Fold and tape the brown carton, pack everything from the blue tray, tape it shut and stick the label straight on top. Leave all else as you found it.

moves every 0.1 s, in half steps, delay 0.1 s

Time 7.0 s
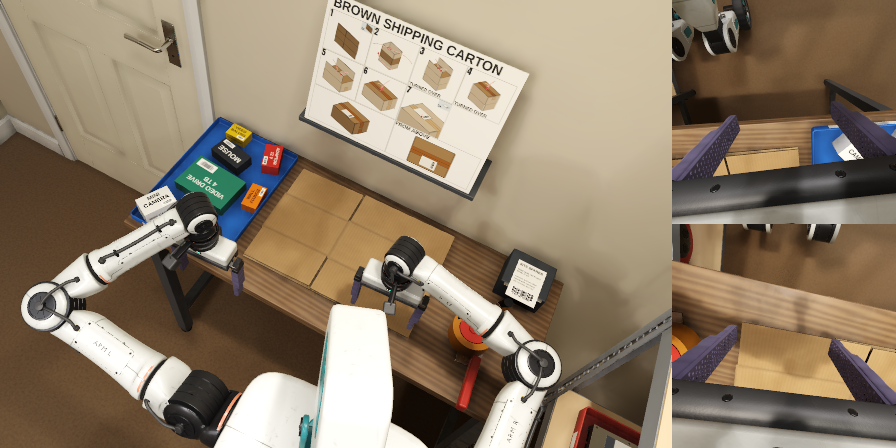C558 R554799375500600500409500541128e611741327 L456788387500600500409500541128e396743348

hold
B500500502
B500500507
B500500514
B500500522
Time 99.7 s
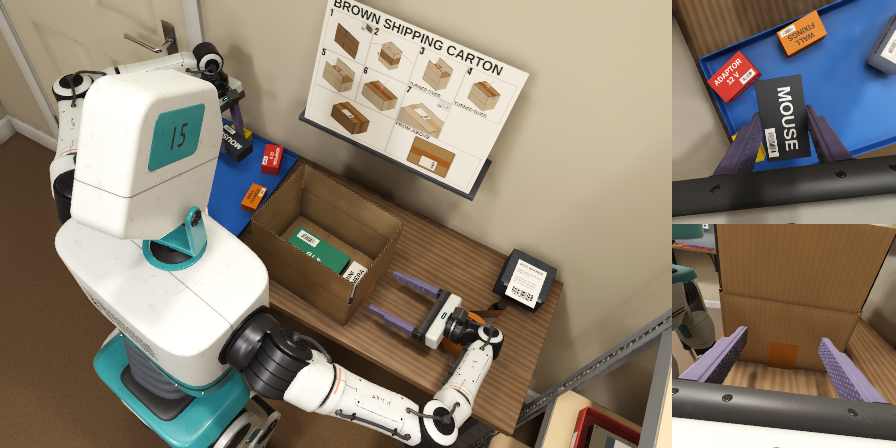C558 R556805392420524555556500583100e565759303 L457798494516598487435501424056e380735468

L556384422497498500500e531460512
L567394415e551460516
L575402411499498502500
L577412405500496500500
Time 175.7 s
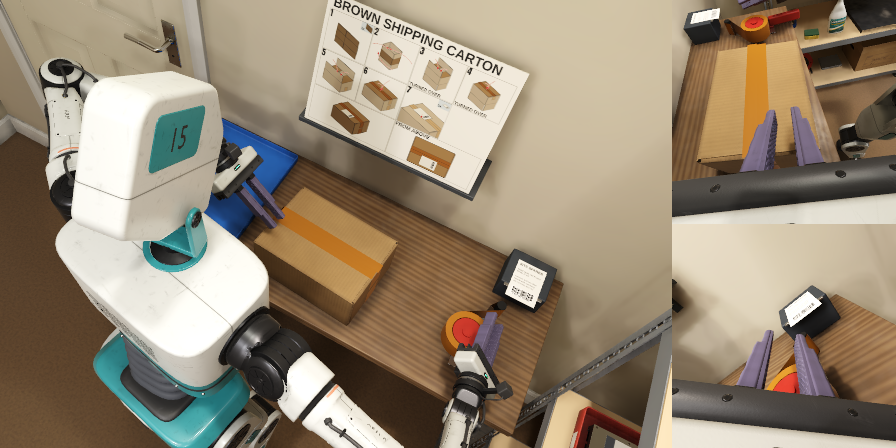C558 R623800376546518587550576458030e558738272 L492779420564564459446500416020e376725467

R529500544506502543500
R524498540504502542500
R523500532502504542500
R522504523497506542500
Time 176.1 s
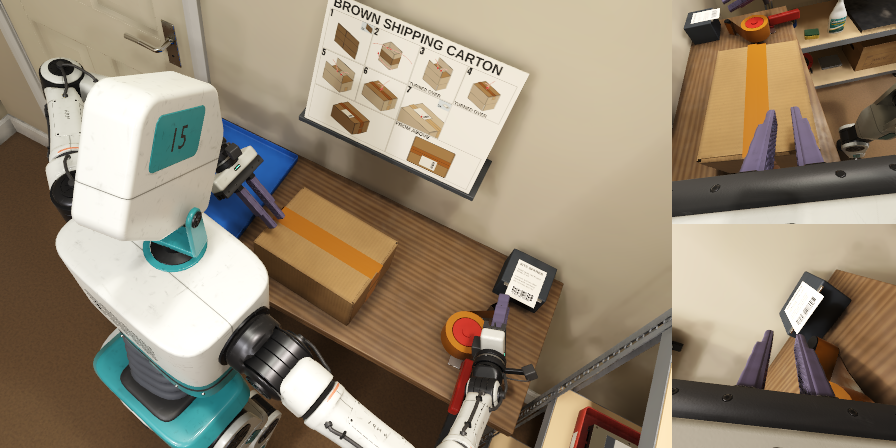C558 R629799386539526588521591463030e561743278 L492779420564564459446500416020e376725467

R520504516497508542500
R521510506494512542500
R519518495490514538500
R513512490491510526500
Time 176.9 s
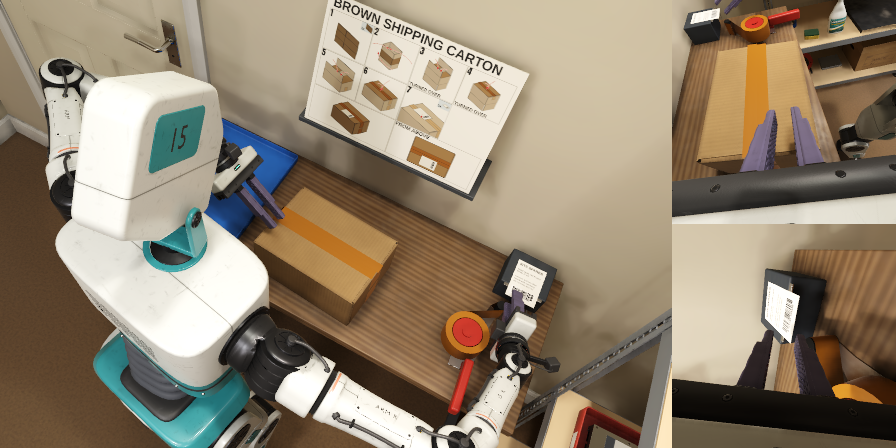C558 R636802389533547582477588459030e567736286 L492779420564564459446500416020e376725467

R524510512
R527514517
R526516519
R525514517
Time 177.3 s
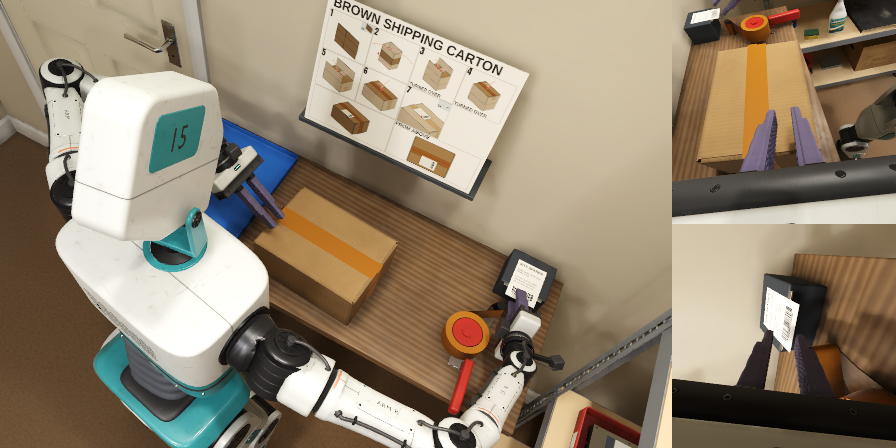C558 R640805391532547582478588459030e568739291 L492779420564564459446500416020e376725467

R523512516
R512506510
hold
hold
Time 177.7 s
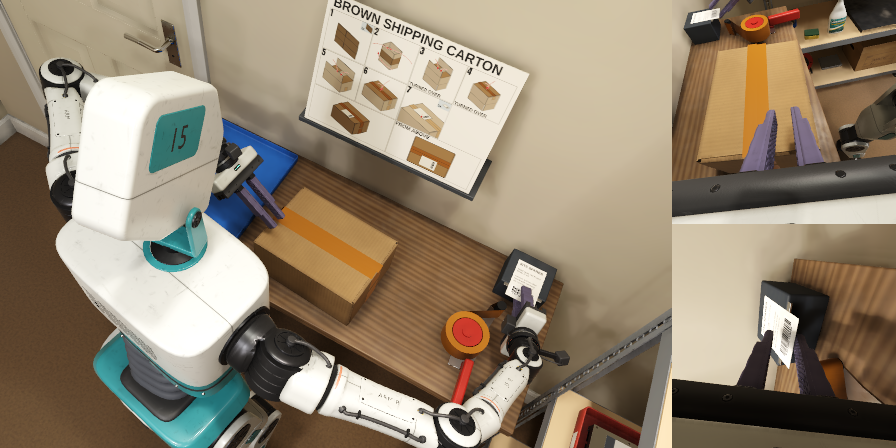C558 R644807394532547582477588459030e570742297 L492779420564564459446500416020e376725467

hold
R500502500500500500470
hold
hold
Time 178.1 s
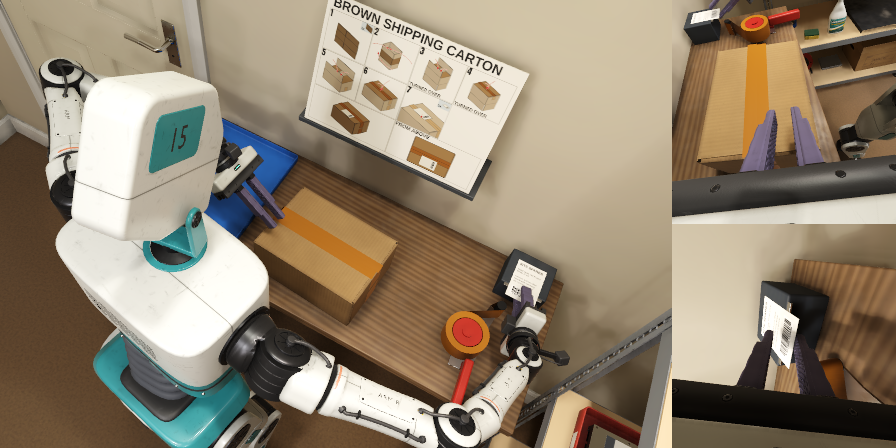C558 R644807394532547582477588459030e570742297 L492779420564564459446500416020e376725467

hold
hold
R500510497
R500508497
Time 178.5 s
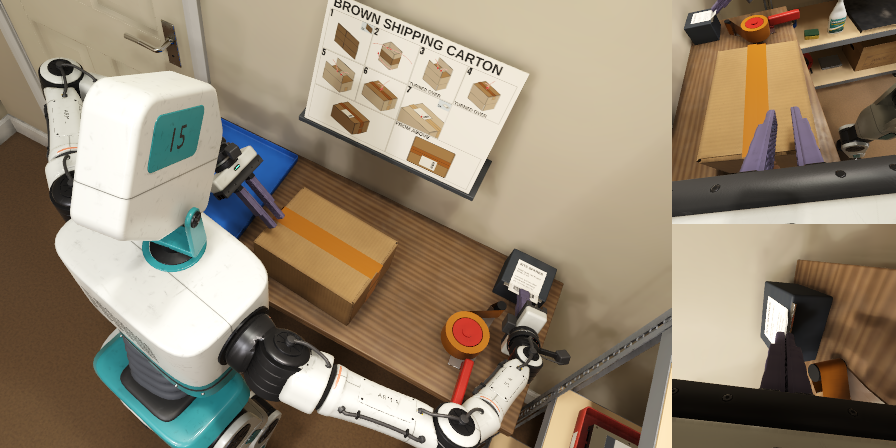C558 R645806394533546583478589460000e570742297 L491779420565564459446500416020e376725467

R498498496 L502500501
R496484492
R493460484
R484442479499498502500
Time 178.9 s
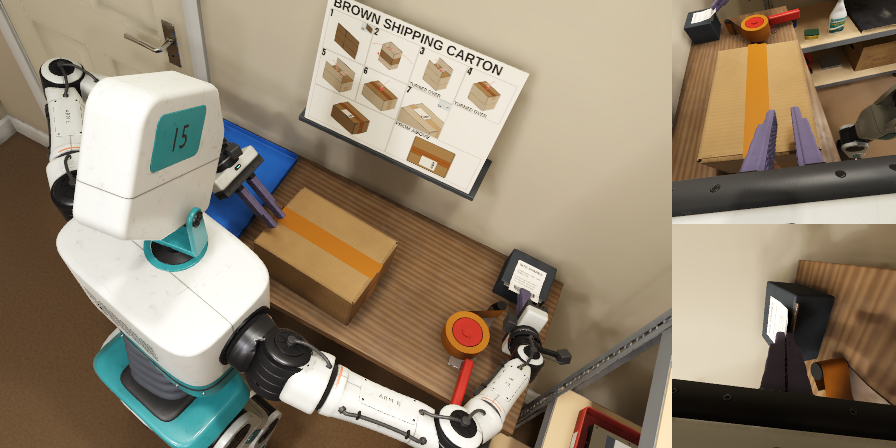C558 R644804394532547582478588459000e570741295 L492779421564564459446500416020e376725467

R458438492503478503500
R431442503508458506500
R411450502511450506500
R396458495512448507500
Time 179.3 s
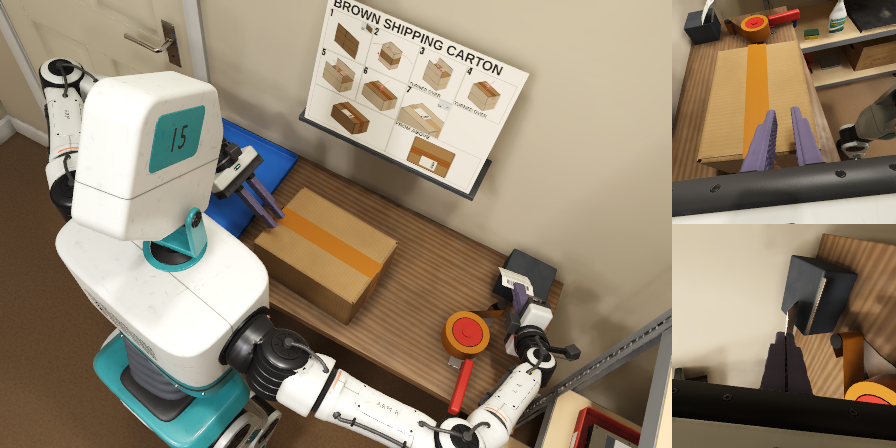C558 R633790392514544588484589458000e568734289 L492779421564564459446500416020e376725467

R385464489512450507500e496490486
R382468487513450506500e494488488
R379474487515450504500
R378478486515452504500
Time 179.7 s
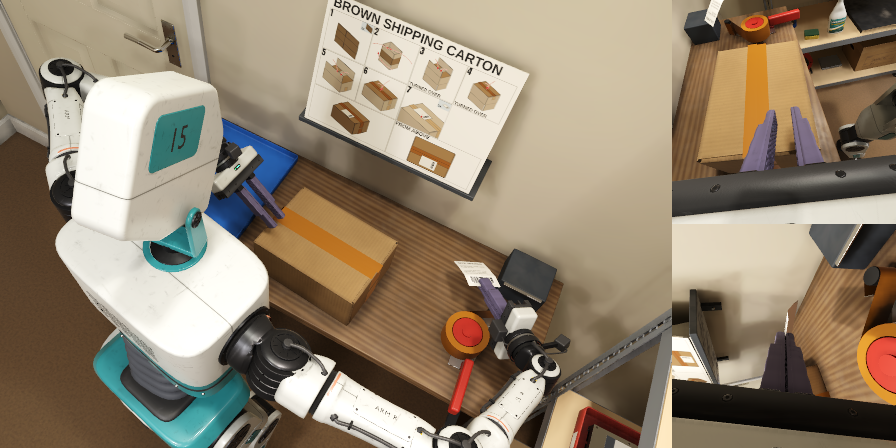C558 R608783390479536591495592462000e567732285 L492779421564564459446500416020e376725467

R375480489515452507500
R375482492515452504500
R377486496515452504500
R378488501515452504500
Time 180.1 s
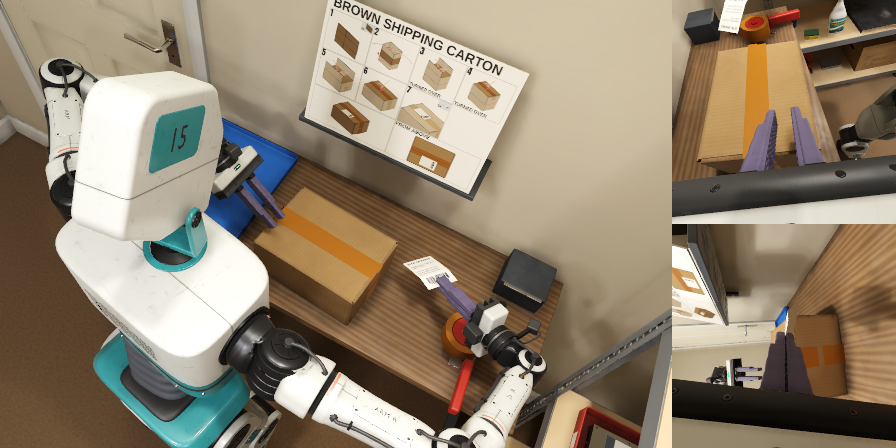C558 R581779388448526581504596472000e566732284 L492779421564564459446500416020e376725467

R377492508513454503500
R379494513513456500500
R380494521513460500500
R382498528512464502500
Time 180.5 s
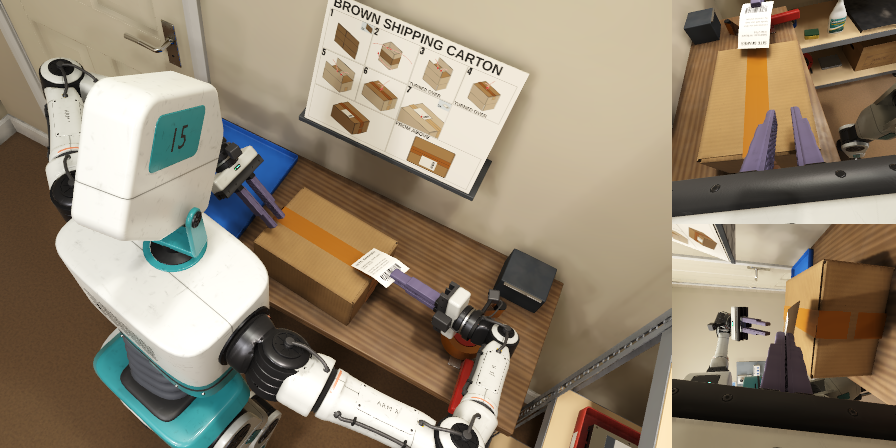C558 R554777390423518561511598484000e568735289 L492779421564564459446500416020e376725467

R387500532509472502500e512516543
R395500534504480501500
R411500533502488501500
R428500529502494501500
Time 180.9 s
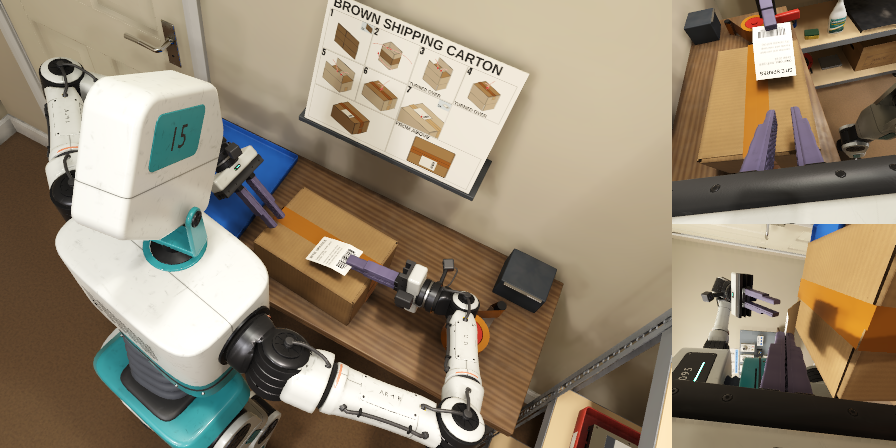C558 R530777397412514546512599492000e571739298 L492779421564564459446500416020e376725467

R461500517
R489500507
hold
hold
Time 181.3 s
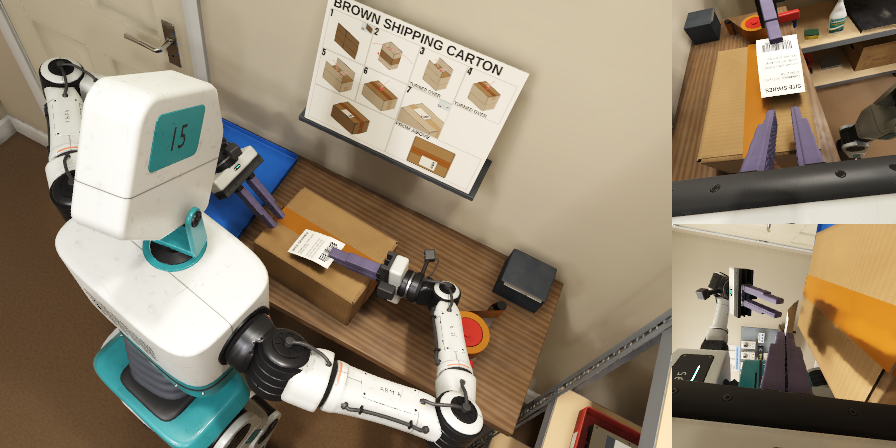C558 R522777401411514544512599493000e571741301 L492779421564564459446500416020e376725467

R500512500 L505502497
R501524498 L512504492
R501530498 L516506490
R500530500 L515506491
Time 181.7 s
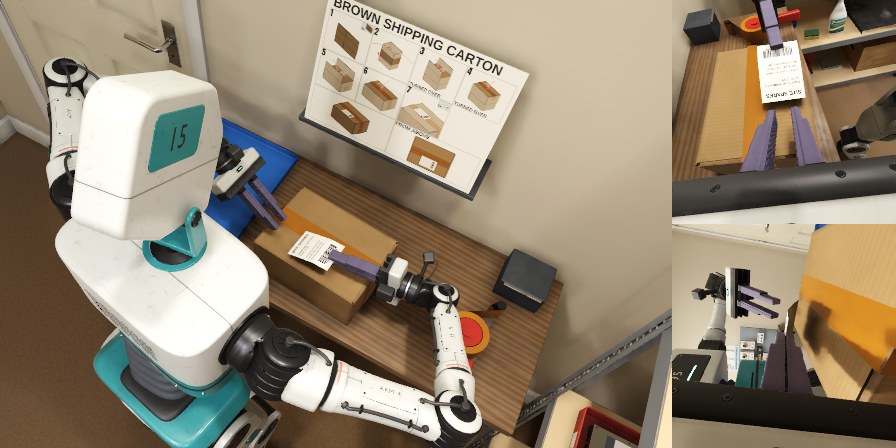C558 R522780401411514544512599493000e571742302 L493779419564564459446500416020e378725468

R500528500 L515506491
R500528500 L515506491e521494506
R500528500 L515506491
R500526500 L516508490
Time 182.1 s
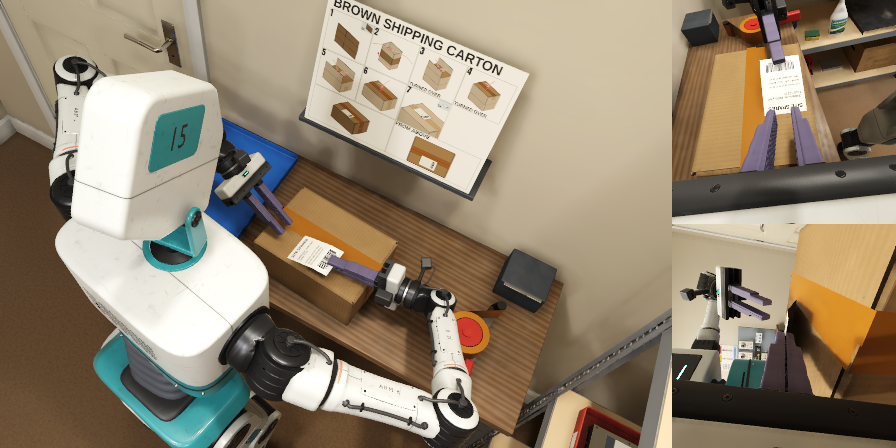C558 R522787401411514544511599493000e571745303 L497781417564564459446500416020e382724469

R500516500 L532518480
R500506500 L547530471
L540538473
L524538483
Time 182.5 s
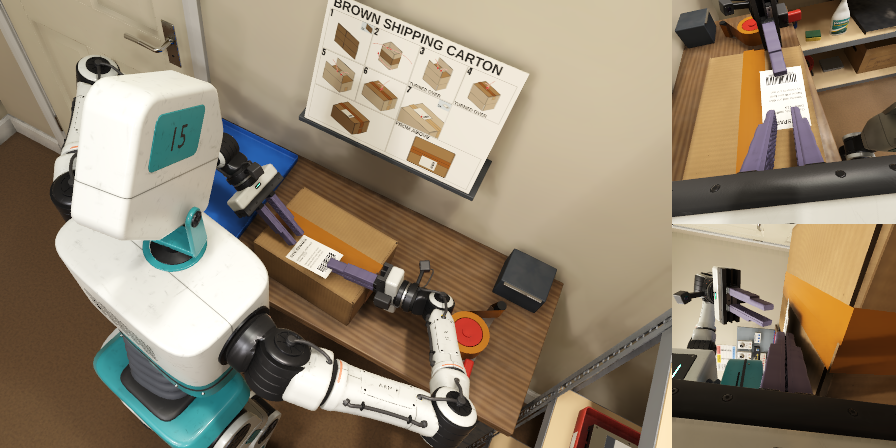C558 R522790401412514545512599493000e571746304 L504786412564564458446500416020e393725471

L509532495
L502522501
L499512502
hold
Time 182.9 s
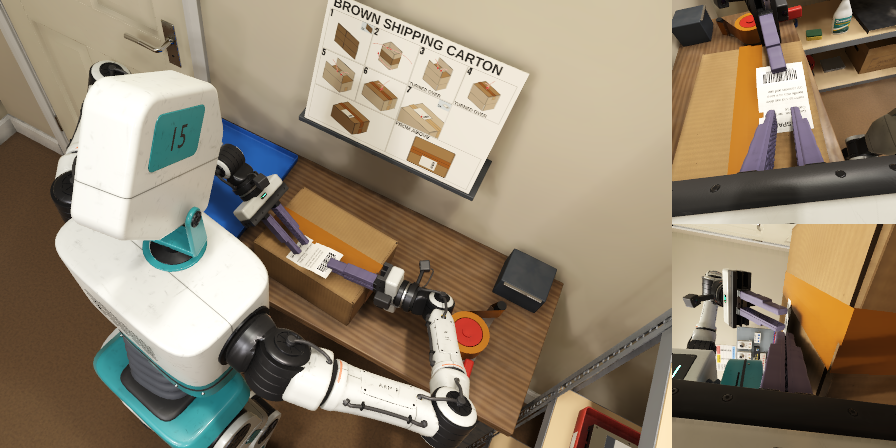C558 R522790401412514545512599492000e571746304 L507791411565564458446500416020e398729472

hold
R500500500500500500510
R500500500500500500508
hold
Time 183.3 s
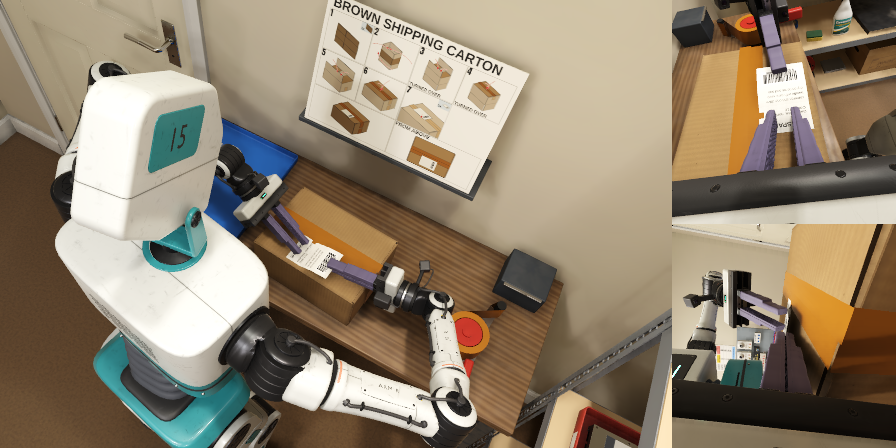C558 R522790401412514545512599492000e571746304 L507791411565563458446500416020e397729471

hold
R509500495
R521498486
R535494479
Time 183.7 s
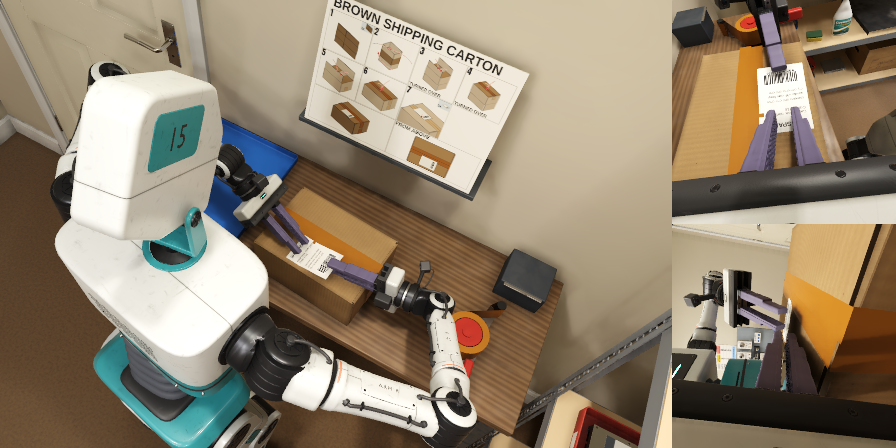C558 R523789400411514544512599492007e571746304 L506791411565563458446500416020e397729471

R543492476500502500500
R544486474500504500500 L505510497e518498500
R550476471500508500500 L520510488e534498502
R555468467500512500500 L531510481
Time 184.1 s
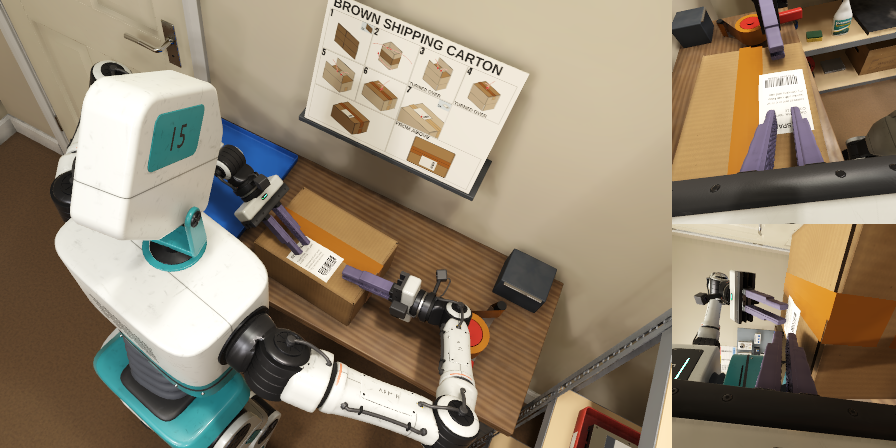C558 R532787394413514547512599492007e570744300 L508791410565563458446500416020e398729472

R557468464503510500500 L535510479
R559468463503508500500e496474473 L534510481
R560470464 L535510479
R560472464500502500500 L535512479
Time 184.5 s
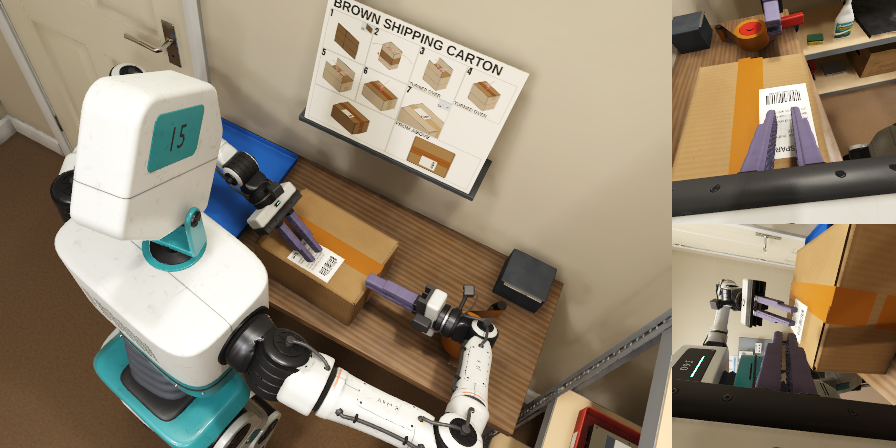C558 R545780386417514553512599492007e569738292 L515791405565564458446500416020e408730471

R562474462 L535512479
R548480472 L536510478
R523490488 L536510478
L515510491
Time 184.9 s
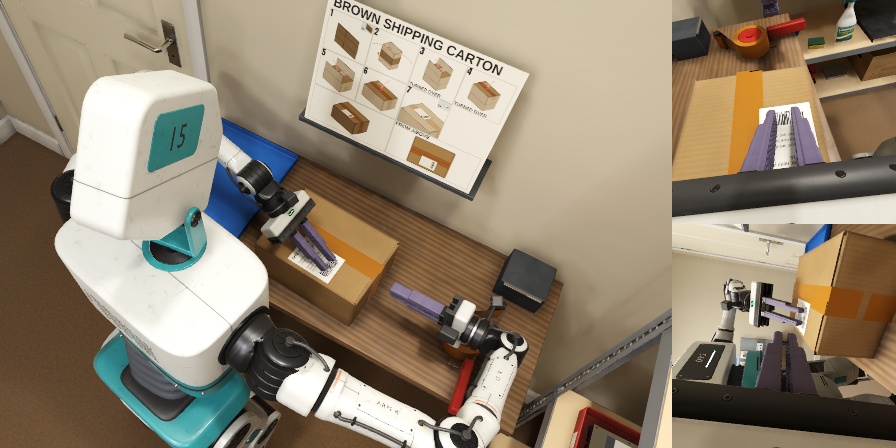C558 R556775379417514554512599492007e568736289 L523791400565564458446500416020e418732470

L483510512e483492505
L457510527
L451510532
L451510532
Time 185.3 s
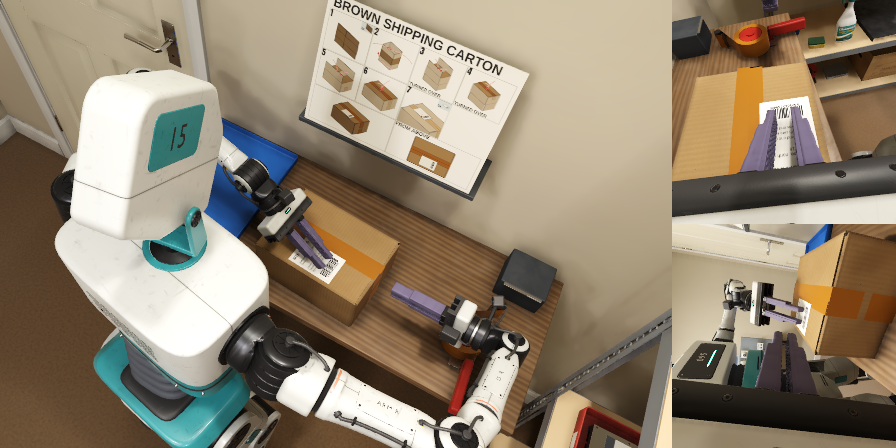C558 R556774379417514554512599492007e568736290 L519791403565563458446500416020e415731470

L451510532
L449510531
L450510529e445482501
L463510524e459484500
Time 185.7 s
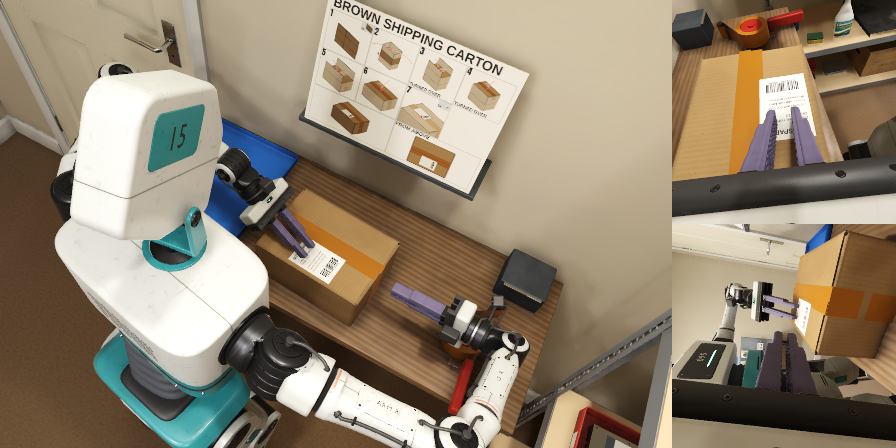C558 R556774379417514554512599492007e568736290 L509791409566563458446500416020e402730472

L480510512e483494499
Le497500500
hold
hold
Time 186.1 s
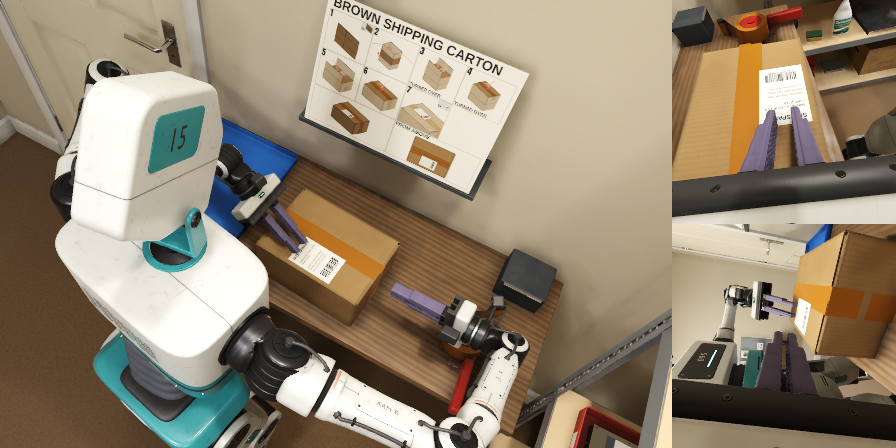C558 R556774379417514554512599492007e568736289 L506791411565563458446500416020e397728471

R500500500500500500540 L488486508500500503530
R500500500500500500540 L477464515
R500500500500500500540 L472450519
R500500500500500500540 L463452524
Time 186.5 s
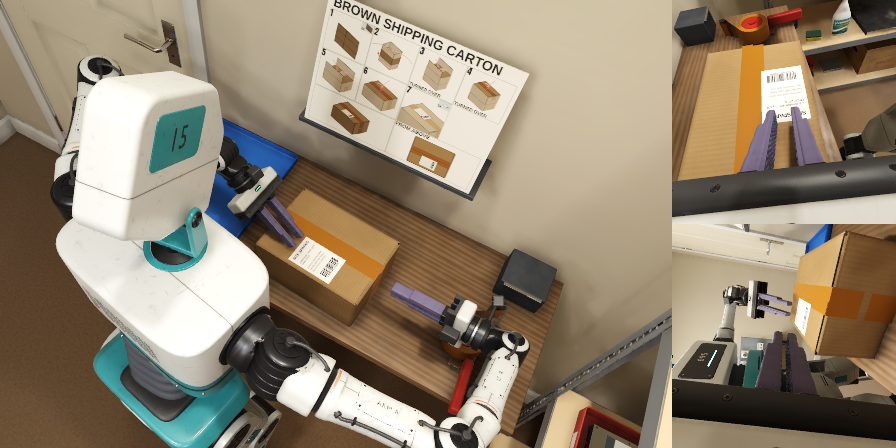C558 R556774379417514554512599492015e568736289 L502786414565564458446500416020e393726471

R500500500500500500525 L452454531
L444456534
L443458536500502500500
L443456536
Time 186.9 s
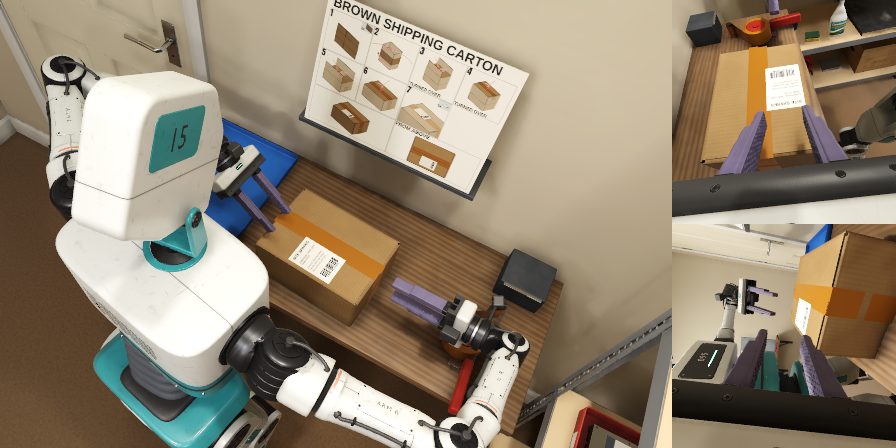C558 R556774379417514554512599492047e568736289 L491776421565564459446500416050e377723467

R500502500 L443456536
L445460533
L466476519
L489492507
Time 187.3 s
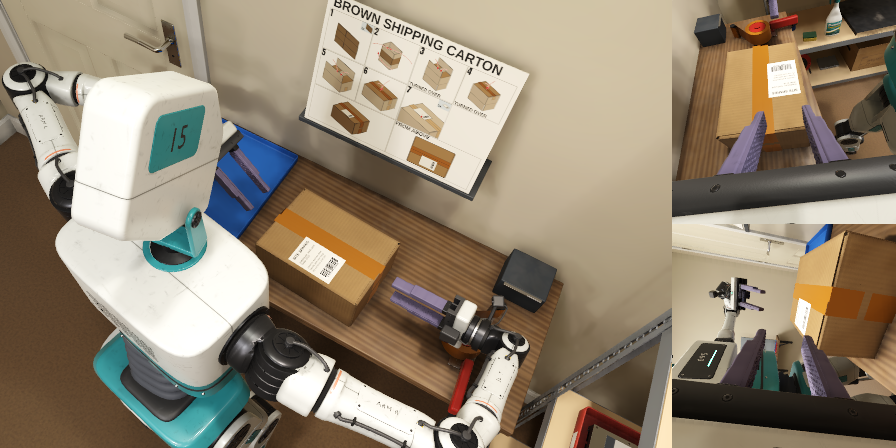C558 R556774379417514554512599492050e568736289 L479767428565564459446500416050e362723460

hold
R500500500
hold
hold
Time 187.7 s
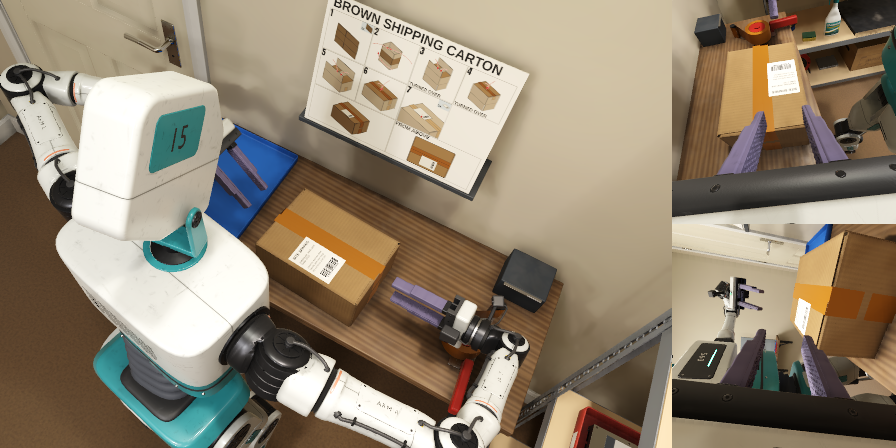C558 R556775379417514554512599492050e568736289 L479766428564564458446500416050e360723459

hold
hold
hold
hold
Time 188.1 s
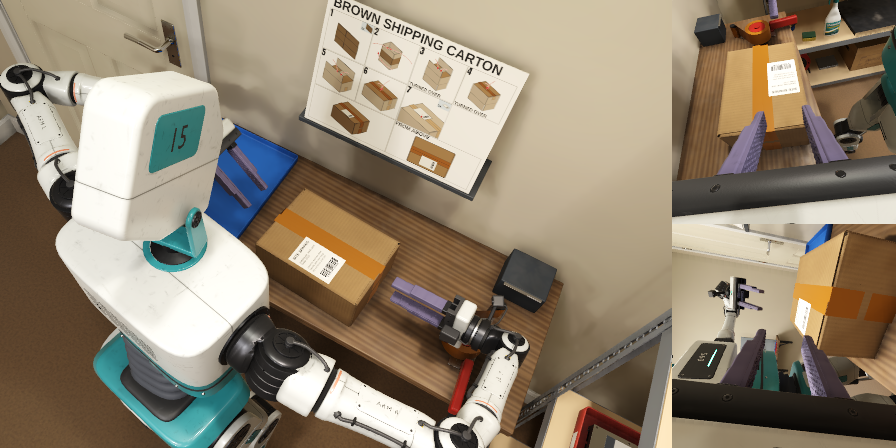C558 R556774379417514554512599492050e568736289 L479766428564564458446500416050e360723459

hold
hold
hold
hold
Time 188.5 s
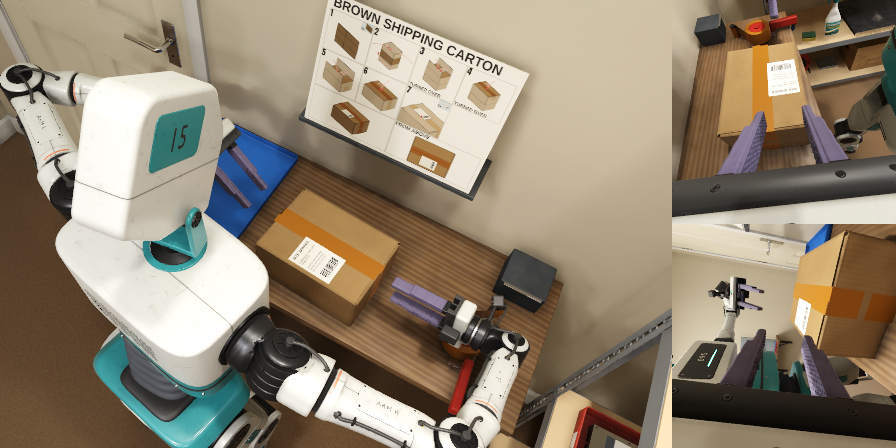C558 R556774379417514554512599492050e568736289 L479766428564564458446500416050e360723459

done
